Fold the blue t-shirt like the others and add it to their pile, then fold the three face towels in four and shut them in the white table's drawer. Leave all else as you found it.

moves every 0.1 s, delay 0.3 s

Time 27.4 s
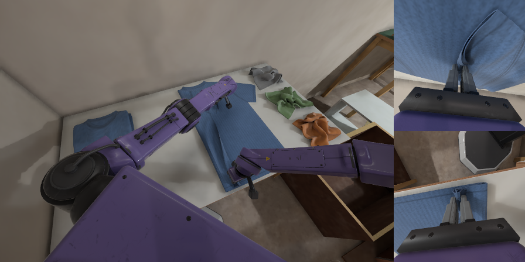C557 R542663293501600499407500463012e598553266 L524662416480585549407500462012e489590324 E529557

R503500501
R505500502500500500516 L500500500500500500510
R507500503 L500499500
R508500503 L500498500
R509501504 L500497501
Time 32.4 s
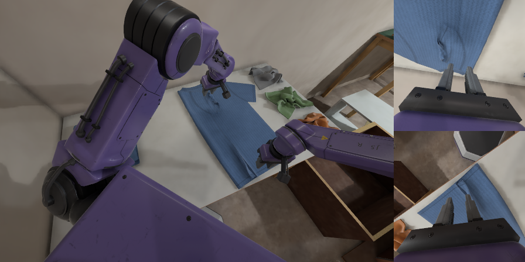C557 R563636300500600500400500500030e611539245 L513626390485592536407500463030e488526310 E529557

R480529494500483500500
R483534494500484500500
R485541494500486500500
R488543495500489500500
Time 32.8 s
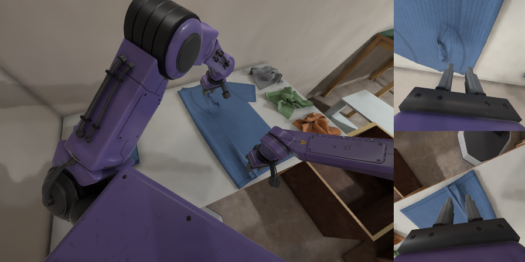C557 R555644299500600500402500480030e607541252 L513626390486592536407500463030e488526310 E529557

R491539496500492500500
R494528498501495500500
R497516499
R499506499
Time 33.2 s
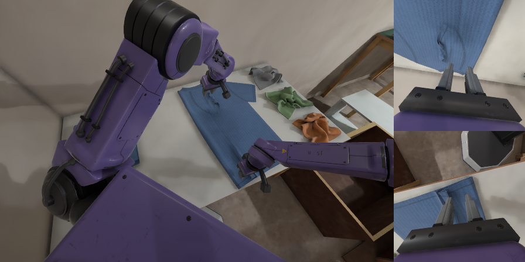C557 R550657297501600500406500465030e604547259 L513626390486592536407500463030e488526310 E529557

hold
hold
hold
hold
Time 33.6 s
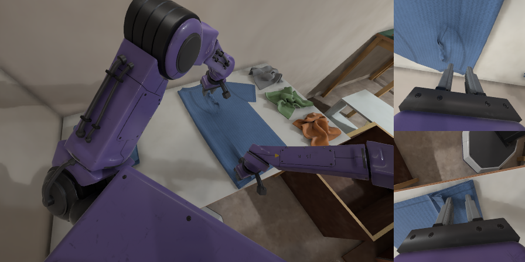C557 R549662296501600500407501462030e602552263 L513626390486592536407500463030e488526310 E529557

R500500500
R500501500
hold
R500502500
R500502500
hold
R500502500
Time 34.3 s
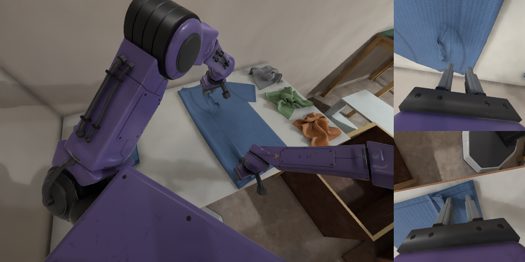C557 R549663296501600500407501463030e602552263 L513626390486592536407500463030e488526310 E529557

R499502500
R497502499
R494501498
R490501497
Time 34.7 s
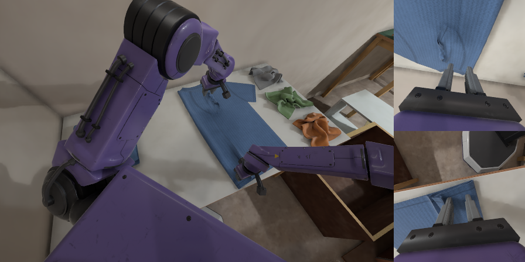C557 R549663296501600500407501463030e602552263 L513626390486592536407500463030e488526310 E529557

R487501496
R485502495
R485502495
R485501495
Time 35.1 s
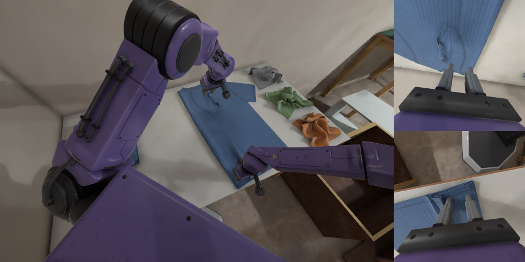C557 R548664296501600500407501463030e601553264 L513626390485592536407500463030e488526310 E529557

R485501495
R484501495
R485501495
R486501496
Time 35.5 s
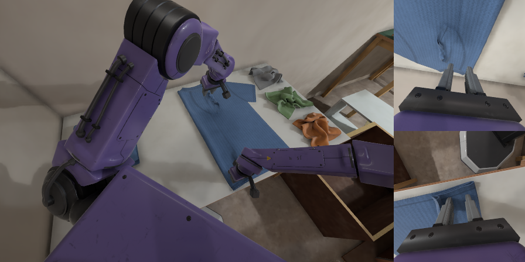C557 R543664294501600500407501463030e598553266 L513626390485592536407500463030e488526310 E529557

R489501496
hold
hold
hold
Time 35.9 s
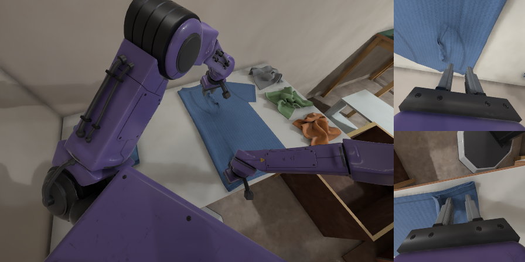C557 R538664293501600500407501463030e596554268 L513626390485592536407500463030e488526310 E529557

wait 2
R500492500
R500482499
R501468500499503500500
R504458500499507501500
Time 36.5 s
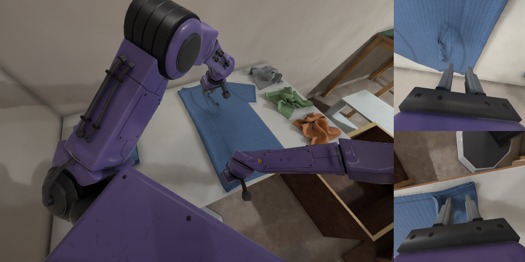C557 R536664293501600500407501463030e595554269 L513626390485592536407500463030e488526310 E529557

R511452501499511501500
R517452501500513501500
R520459501500512500500
R519469500499510500500
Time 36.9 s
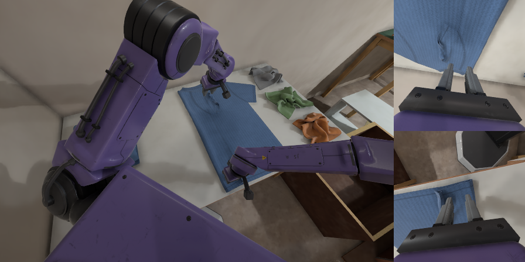C557 R537656292500600500406500465030e597549265 L513626390486592536407500463030e488526310 E529557

R513481500499507500500
L500500500
hold
hold
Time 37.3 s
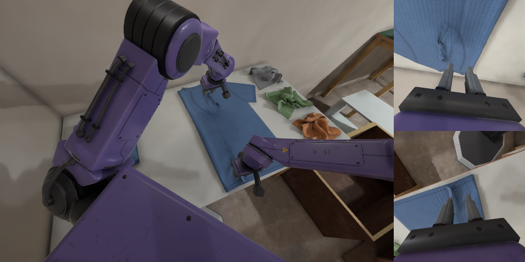C557 R542642293500600500402500478030e603541257 L513626390486592536407500463030e488526310 E529557

hold
B496500500
B484500500
B467500500
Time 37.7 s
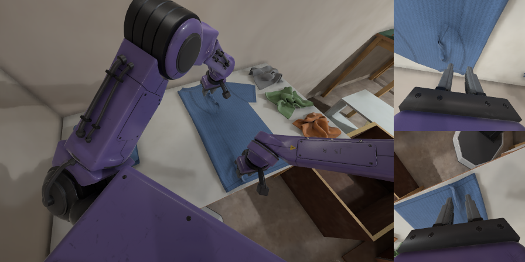C557 R544639293499600499402499481030e604540254 L513626390486592536407500463030e488526310 E529557

B453500500
B447500500
B449500500
B459500500
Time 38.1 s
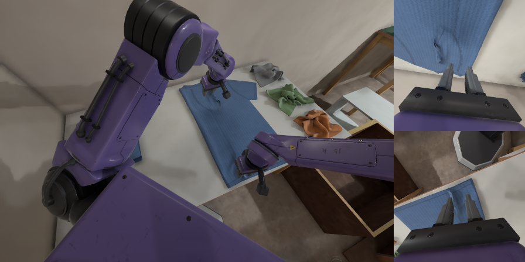C558 R544640292499600498402499481030e604540254 L512627389485592536407499463030e488526310 E529557

B476500500
B492500498
B500500489
B501500476
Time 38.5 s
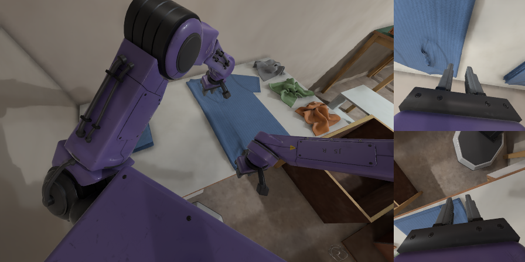C557 R545639293500600500402500482030e606540258 L513625390486592537407501463030e490526313 E529557

L501499499 B500500461
L501497496 B500500449
L502498497 B500500439
R502500500 B500500431
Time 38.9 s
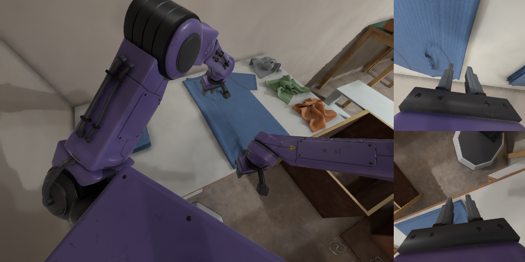C557 R544640292500600499402499481030e604540255 L513626389486592536407500463030e487526309 E529557

L502501501 B500500424
R501500500 B500500419
L501499499 B500500417
B500500418
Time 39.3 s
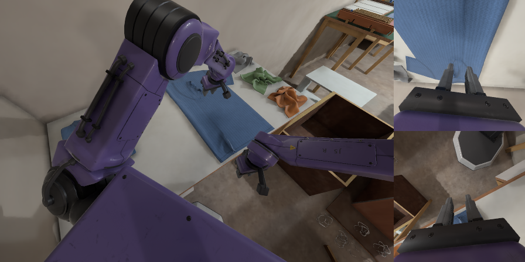C557 R544639293500600499402499481030e603540257 L513626389486592536407500463030e486526309 E529557

B500500421
B500500426
B500500433
B500500442
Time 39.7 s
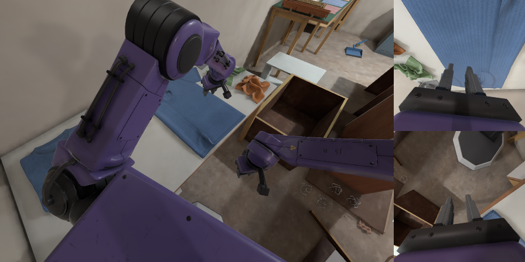C557 R544639293499600499402499481030e603540258 L514626390485592536407500463030e486526310 E529557

B500500452
R499500500 L498500500 B500500464
B500500478
B502500491
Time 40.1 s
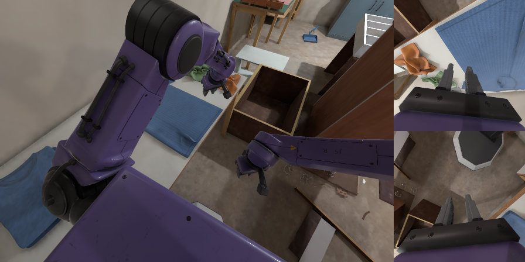C557 R544639293499600499402499481030e604540256 L514626390485592536407500463030e487526310 E529557

R498500501 L497500501 B509500499
B521500501
B536500501
B548500500
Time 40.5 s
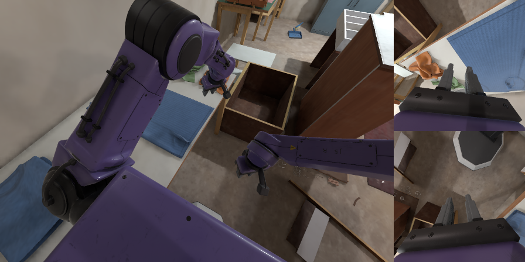C557 R544639293499600499402499481030e604540255 L513626390485592536407500463030e488526310 E529557

B558500500
B564500500
L500500500 B566500500
B564500499
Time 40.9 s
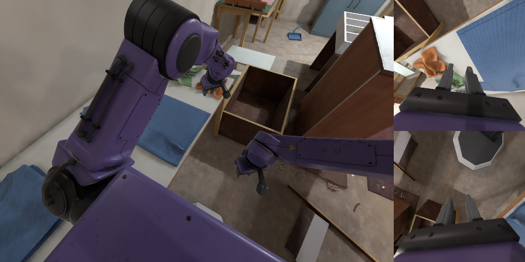C557 R544639293500600500402500481030e603540253 L513625390486592537407500463030e487526308 E529557

B558500499
B549500500
B536500500
B522500500
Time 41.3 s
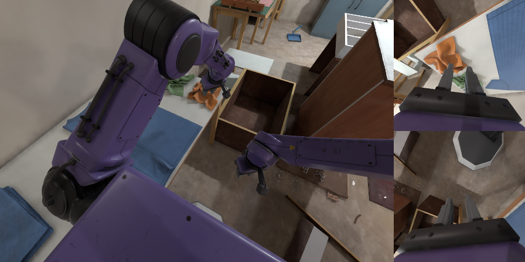C557 R544640293499600499402499481030e603540252 L513626389485592536407500463030e486526307 E529557

B510500502
B506500510
B509500522
L499500501 B516501536
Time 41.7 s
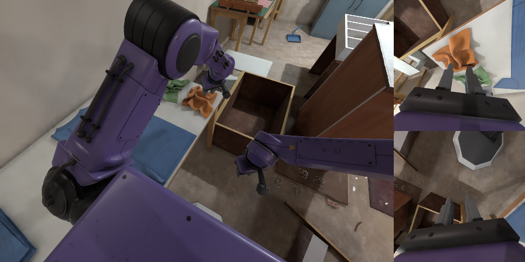C557 R544640292499600499402499481030e603540253 L513626389485592536407500463030e487526308 E529557

L499503504 B523501548
R500501504 B529502559
R499500502500499500500 B534502567
L498500500 B537503575
